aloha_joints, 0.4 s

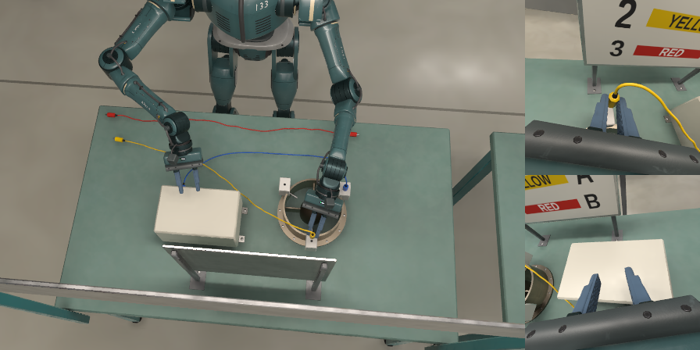R joints 85 32 -84 85 54 -59 -133, 663 -115 208, 70 17 -70, 23 -97 0, 40. L joints 62 25 -31 54 -133 54 172, 762 275 180, 77 -20 -61, -26 -97 -1, 14. Torso joints 441. Base. Camera 1149 202 1691, -35 -6 -94, -10 99 -3
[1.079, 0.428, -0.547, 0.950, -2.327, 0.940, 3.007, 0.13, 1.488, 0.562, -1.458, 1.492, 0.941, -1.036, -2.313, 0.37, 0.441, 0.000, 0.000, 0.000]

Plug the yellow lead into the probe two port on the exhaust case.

[1.062, 0.424, -0.547, 0.935, -2.323, 0.912, 2.992, 0.00, 1.488, 0.562, -1.458, 1.492, 0.941, -1.036, -2.313, 0.37, 0.441, 0.000, 0.000, 0.000]
